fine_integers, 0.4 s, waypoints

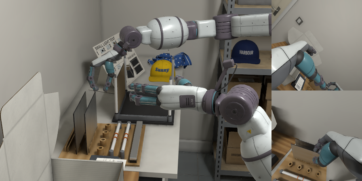R 829 -451 1031, 7 30 -95, 99 -16 2, 21, tips 21 37 153, 34 79 155, 9 79 155. L 633 106 1259, 38 -92 -10, -92 -39 6, 119, tips 21 13 152, 30 -130 154, 6 -130 154. Base. Camera 723 1174 1685, -3 -92 -38, -100 3 -1
82870,-45058,103125,-22301,-19029,-3729,2082,2143,3746,15309,3375,7867,15462,881,7869,15453,63326,10578,125949,15933,-10010,13950,11900,2142,1350,15195,2994,-12956,15361,579,-13006,15449,0,0,0

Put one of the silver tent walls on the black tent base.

91814,-42145,101419,-21509,-18924,-4514,2091,2139,3801,15315,3373,7873,15461,879,7876,15450,63329,10612,125918,15917,-10011,13946,11900,2133,1348,15195,2994,-12955,15362,579,-13005,15450,-6,4,1
